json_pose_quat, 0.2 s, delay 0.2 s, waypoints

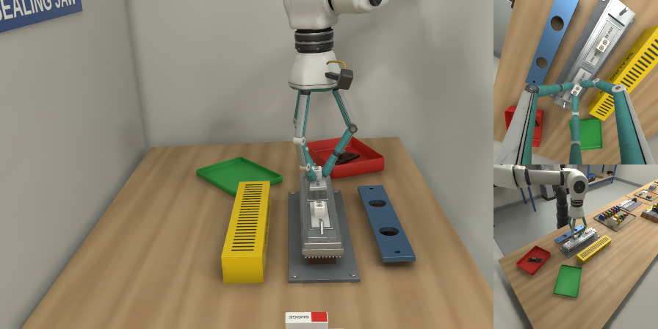R 509 -251 89, 0 0 -100, 100 4 0, 18, tips 0 -12 198, 15 8 200, -16 8 199. Base. Camera 508 583 429, 13 -92 -36, -99 -12 -7
{"arm": {"position": [0.509, -0.251, 0.089], "rotation": [0.000, 0.692, 0.722, -0.003], "gripper": 0.018, "thumb": [0.000, -0.012, 0.198], "index": [0.015, 0.008, 0.200], "middle": [-0.016, 0.008, 0.199]}, "base": [0.000, 0.000, 0.000]}

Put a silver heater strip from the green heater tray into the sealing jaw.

{"arm": {"position": [0.510, -0.250, 0.086], "rotation": [0.000, 0.691, 0.723, -0.002], "gripper": 0.004, "thumb": [0.000, -0.008, 0.197], "index": [0.008, 0.006, 0.197], "middle": [-0.008, 0.005, 0.197]}}
